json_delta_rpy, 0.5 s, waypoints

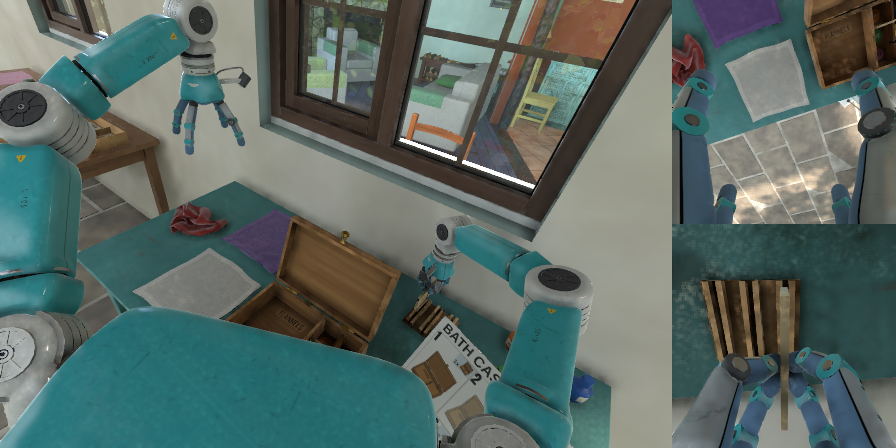R 576 -291 122, 0 1 -100, 97 24 1, 6, tips 0 -9 123, 10 0 123, 0 10 123, -9 0 122. L 500 282 506, 0 0 -100, 0 -100 0, 126, tips 0 73 123, 73 0 123, 0 -73 123, -73 0 123. Base. Camera -104 -91 811, 78 10 -61, 20 -97 10

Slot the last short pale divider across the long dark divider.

{"right": {"position": {"x": -12.8, "y": 3.8, "z": 202.5}, "rotation": {"roll": -0.4, "pitch": -0.1, "yaw": 3.2}, "grip": 0.00, "thumb": {"thumb_x": 0.0, "thumb_y": 14.4, "thumb_z": -9.1}, "index": {"index_x": -22.0, "index_y": 0.0, "index_z": -14.1}, "middle": {"middle_x": 2.0, "middle_y": -22.0, "middle_z": -14.0}, "ring": {"ring_x": 20.0, "ring_y": 0.0, "ring_z": -14.0}}, "left": {"position": {"x": -0.2, "y": -0.2, "z": 0.1}}}
